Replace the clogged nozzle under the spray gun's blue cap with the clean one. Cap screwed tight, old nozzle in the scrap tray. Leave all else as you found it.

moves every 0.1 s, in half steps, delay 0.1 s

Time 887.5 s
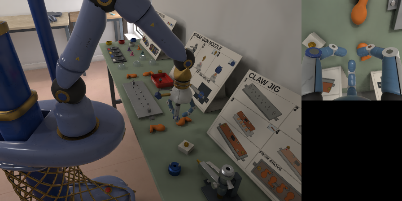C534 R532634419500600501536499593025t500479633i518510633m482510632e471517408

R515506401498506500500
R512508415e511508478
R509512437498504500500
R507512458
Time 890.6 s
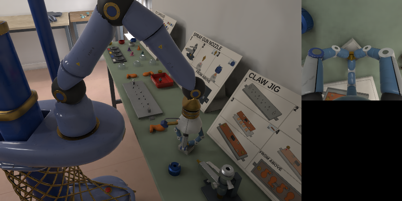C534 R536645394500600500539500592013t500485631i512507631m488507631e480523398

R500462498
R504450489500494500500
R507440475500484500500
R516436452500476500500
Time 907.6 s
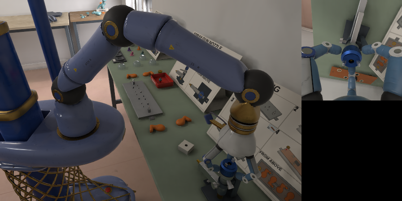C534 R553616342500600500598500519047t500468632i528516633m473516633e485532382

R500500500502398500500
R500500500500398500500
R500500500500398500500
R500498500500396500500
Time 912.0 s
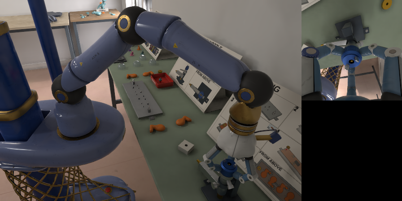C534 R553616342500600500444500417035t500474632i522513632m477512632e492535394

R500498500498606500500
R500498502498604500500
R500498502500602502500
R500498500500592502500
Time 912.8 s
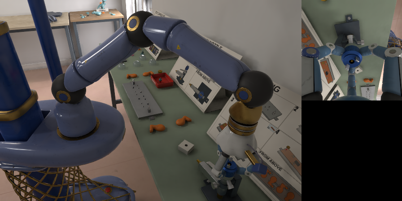C534 R553616342500600500407500537035t500474632i522513632m477513632e496539400

hold
Rt500510495i487491492m515493492
R500498502500496500500t500499500i499500500m501500500
R500498500500490500500i501500500m499500500
R500498500500480500500t500498500i501501500m499501500
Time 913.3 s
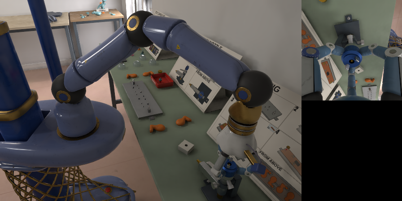C534 R553616342500600500407501537036t500474633i522513633m477513633e496539400

R500500500500446500500t500498500i501500500m499501500
R500500500500414500500t500497500i502501500m499502500
R500500500500400500500t500496500i504501500m496503500
R500500500500396500500i504501499m497503499
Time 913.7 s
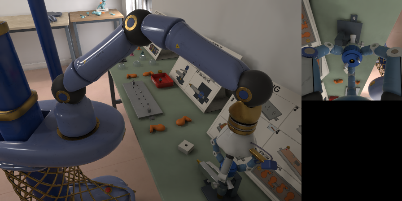C534 R553616342500600500400500499042t500471633i524515633m475514633e495537398

R498498500500398500500i502501499m498501499
R498498500502398500500i501500500e492494488
R500500500502396500500
R500500500500396500500
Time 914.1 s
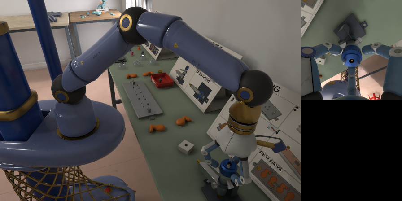C534 R552616342500600500430500429048t500468633i527516632m472516632e493535395

R500500500500398500500
R500500500500398500500
R500500500502398498500
R500498500502396498500
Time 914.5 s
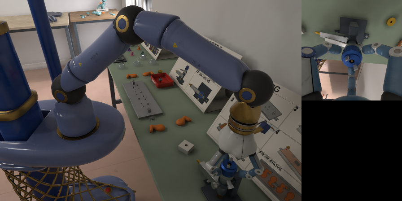C534 R553616342500600499501499400048t500468633i528516633m472516632e490534391

R500498500500398500500
R500500500500396500500
R500500500500398500500
R500500500502398500500
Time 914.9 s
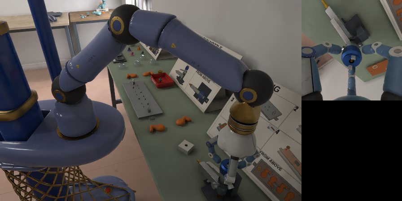C534 R553616342500600500571500430048t500468633i528516633m472516632e488533387

R500500502502396500500
R500500500500396500500
R500498500500396500500
R500498500502398500500
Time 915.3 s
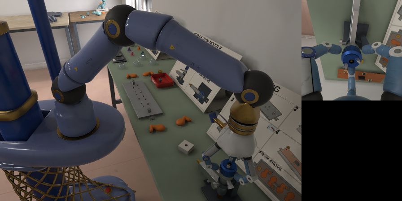C534 R553616342500600500600500502048t500468633i528516633m472516632e485532383

R500500500502398500500
R500500500500396498500
R500500500500396498500
R498500500500398500500
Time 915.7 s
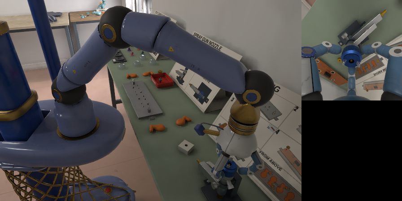C534 R553616342500600500570500571048t500468633i528516633m472516632e483532379

R500500500500396500500
R500500500500398500500
R500500500500398500500
R500500500502398500500
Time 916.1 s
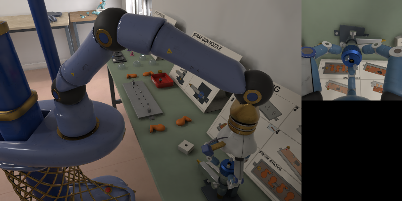C534 R553616342500600500499500600048t500468633i528516633m472516632e481533375

R500500500502408500500
R500500500500426500500
R500498500500456500500
hold
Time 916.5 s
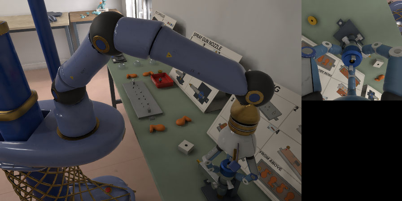C534 R553616342500600500436500577048t500468633i528516633m472516632e480534372

hold
hold
Rt500504500i496498500m504498500
hold
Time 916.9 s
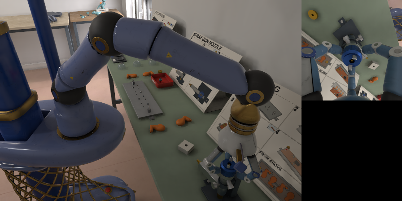C534 R553616342499600500431500573048t500468633i528516633m472516632e479534371

R498500502500502498500i495498500
Rt500504500i495497500m504498501
R500498500500504500500t500506500i495497500
R500500500500512500500t500501499i500500499m504497500
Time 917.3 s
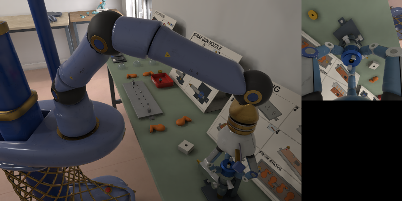C534 R552616342500600500432500574038t500472633i523513633m477514633e479533371

R500500500500536500500t500507496i489494494m509494494
R500500500500564502500t500514491i480489485m518489486
R500500500500586502500t500516491i478488485m520488485
R500498500498600500500t500516491i479488485
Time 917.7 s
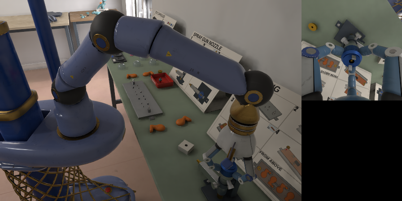C534 R553616342500600500462500593035t500474632i522513632m478513632e480533373

R500498500498606500500t500518490i477487483m522487484
R500498500500606500500t500519488i475486480m524486481
R500498500500604500500
R500498500500604500500
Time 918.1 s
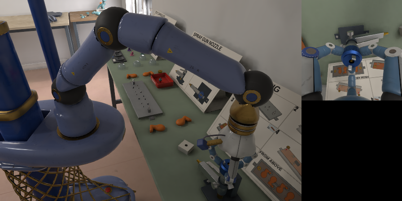C534 R553616342500600500540500592035t500474632i522513632m478513632e482532377

R500498500500606500500
R500498500500606500500
R500498500500606500500
R500498500500606500500
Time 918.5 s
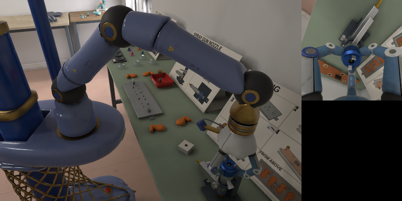C534 R553617342500600500594500535035t500474632i522513632m478513632e484532381

R500498500500606500500
R500498502500604500500
R498498502500606500500
R498498500500606500500
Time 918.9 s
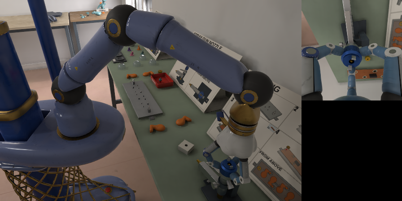C534 R553617342500600500590500457035t500474632i522513632m478513632e486532385

R500498500500606502500
R500498502500606502500
R500498502498606500500
R500498502498606500500
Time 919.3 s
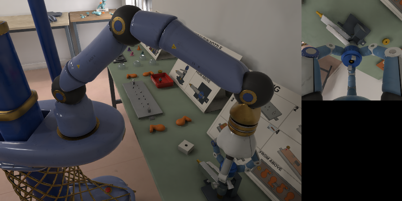C534 R553617342500600500532500405035t500474632i522513632m478513632e489533388

R500498502500606502500
R500498500500606502500
R500498502500606500500
R500498502500606500500e513510525
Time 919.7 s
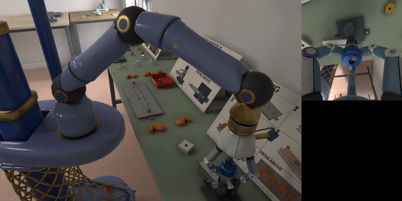C534 R553617342500600500453500412035t500474632i522513632m478513632e491535392

R500498502500606502500
R500498502500606502500
R500498500500606502500
R500498500500604502500
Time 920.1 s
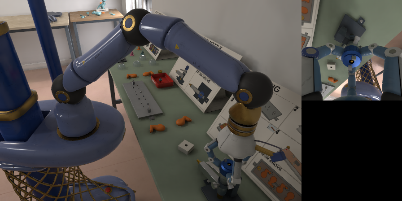C534 R553617342500600500404500472035t500474632i522513632m478513632e494537397

R500498502500592500500i476485481
R500498502500576500500
R500498500500544502500
hold
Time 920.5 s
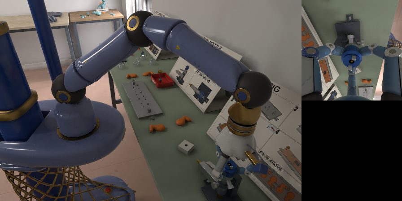C534 R553617342501600500406501535035t500474632i522513632m478513632e496539400

R500498500500502500500
hold
Rt500513492i482489488m518490488
R500498500500498500500t500505498i493496497m507496497
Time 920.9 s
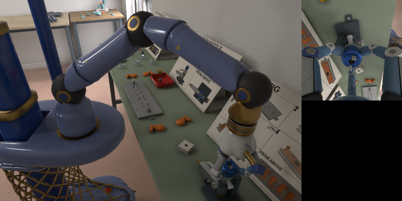C534 R553617342500600500407500537035t500474632i522513632m478513632e497539401

R500498500500496500500t500499500i500500501m500500501
R500498500500490500500i501500500m499501500
R500498500500480500500t500498499i501500499m499501499
R500500500500448500500t500498499i502501499m499501499
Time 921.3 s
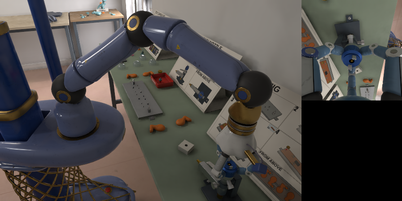C534 R553617342500600500405501532039t500473633i523514633m476514633e497539400

R500500500500414500500t500495500i504502500m497502500
R500498500500400500500t500496500i504502500m496502500
R498500500500398500500t500498500i503501500
R498500500500398500500i501500500m499501500
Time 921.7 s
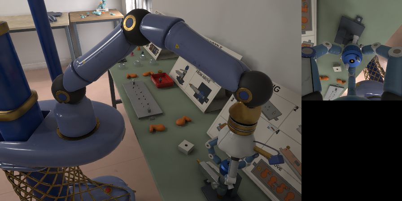C534 R553617342500600500405500469047t500468632i527516633m473516633e495537398

R500498500500398500500
R500498500500396500500
R500500500502398500500
R500500500502398500500m500499500
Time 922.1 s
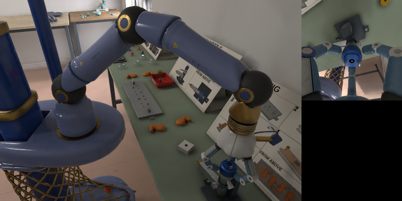C534 R553616342500600500455500411048t500468632i528516633m473516632e492535394

R500500500500400500500
R500500500500398498500
R500500500502398500500
R498498500500398500500
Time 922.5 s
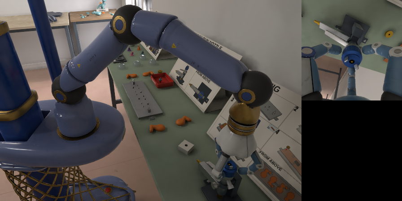C534 R553617342500600500530500405048t500468632i528516633m472516632e489533390

R500500500500398500500
R500500500500398500500
R500500500502398500500
R500498500502396500500
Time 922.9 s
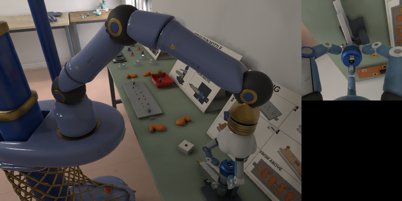C534 R553617342500600500589500454047t500468632i528516633m472516632e487533386

R500498500500398500500
R500500500500398500500
R500500500500398500500
R500500500502398500500
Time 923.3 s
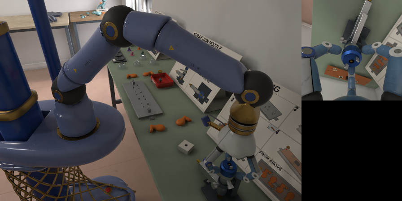C534 R553617342500600500595500530047t500468632i528516633m472516632e485532382

R500500502502398500500
R500500500500398498500
R500498500500398498500
R498498500500398500500
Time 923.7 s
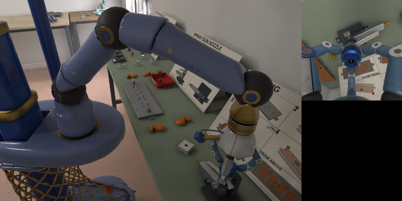C534 R553617342500600500547500588047t500468632i528516633m472516632e482532378

R500500500500398500500
R500500500500398500500
R500500500500400500500
R500500500502410500500
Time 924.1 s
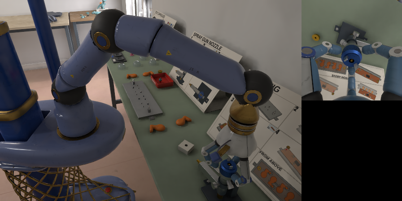C534 R553616342500600500472500596047t500468632i528516633m472516632e480533374

R500500500502424500500
R500500500500456500500e498498500
hold
hold
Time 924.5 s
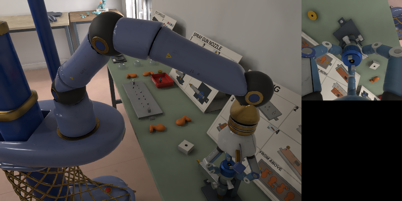C534 R553617342500600500432500573047t500468632i528516633m472516632e479534371

hold
Rt500502500i498499500m502499500
Rt500504500i496497500m504498500
R498500500i496497500m504498500
R498500500500502500500i496497500m504498500
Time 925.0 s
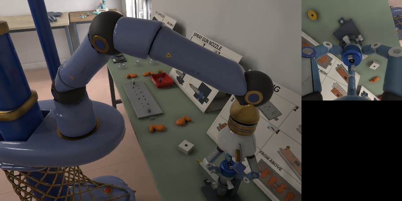C534 R553617342500600500432500574044t500470632i526515633m474515632e479533372

R500498500500504500500t500505500i495498500m504498500
R500498500500512500500t500501500i499500499m501500499
R500500500500536500500t500508497i489494494m510494494
R500500500500564500500t500515492i480489486m519488486
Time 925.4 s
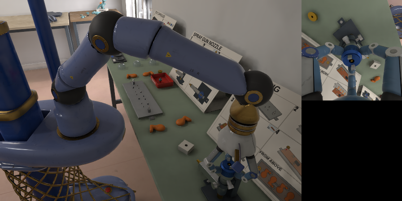C534 R553616342500600500436500577038t500473633i523513633m477514633e479533372

R500500502500586500500t500520488i475486480m525485480
R500498500500600500500m523485482
R500498500500604500500i476487481
R500498502500604500500
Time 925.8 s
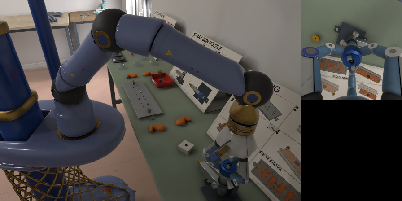C534 R553617342500600500492500600035t500474632i522512632m478513632e481533375

R500498502500606502500
R500498500500606502500
R500498500500606500500
R498498500500606500500
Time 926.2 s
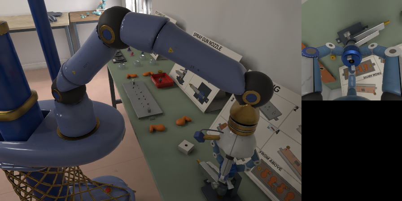C534 R553617342500600500565500576035t500474632i522512632m478513632e483532379

R500498502500604500500
R500498502500604500500
R498498500500606500500
R498498500500606500500
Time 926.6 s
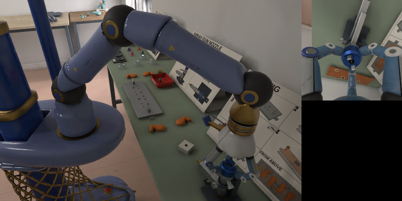C534 R553617342500600500600500505035t500474632i522512632m478513632e485532383

R500498500500608500500
R500498502500606500500
R500498502500606500500
R498498500500606502500
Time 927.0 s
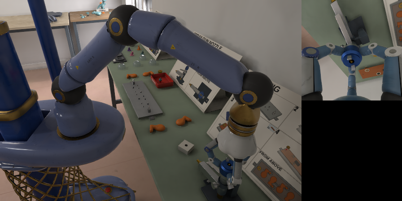C534 R553617342500600500573500432035t500474632i522512632m478514632e488533387

R498498500498606502500
R500498502498604500500
R500498502500606500500
R498498500500606500500
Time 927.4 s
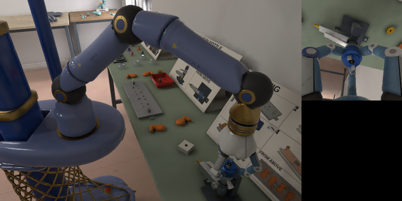C534 R553617342500600500501500400035t500475632i522513632m478514632e490534391

R498498500500604502500
R500498500500606502500
R500498502498606502500
R500498502498606502500
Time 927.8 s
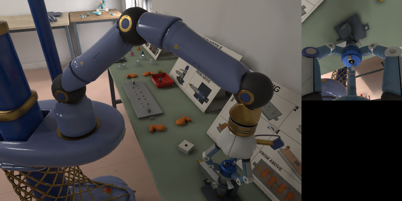C534 R553617342500600501429500430035t500475632i522512632m478513632e493536394

R500498500500606500500
R498498500500602500500
R500498500500592502500
R500498500500576502500t500519487i476488482m522484482e515516517
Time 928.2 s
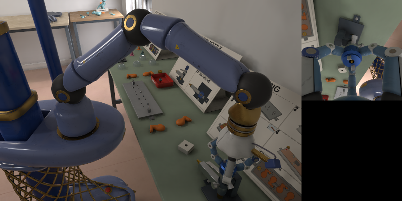C534 R553617342501600500400501502035t500474632i522512632m478513632e495537398

R500498502500546500500
hold
hold
Rt500514491i481490487m518487487
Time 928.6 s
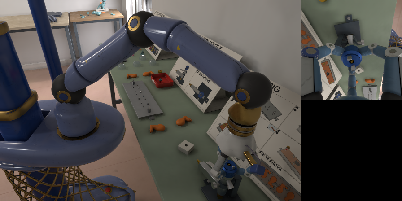C534 R553617342501600500407501538035t500475632i522513632m478513632e497539401

R500498500500496502500t500505498i493496497m507495497
R500498500500490500500t500499500i500500501m500500501
R500498500500480500500t500499500i501500500m499501500
R500500500500448500500t500498499i501500499m499501499
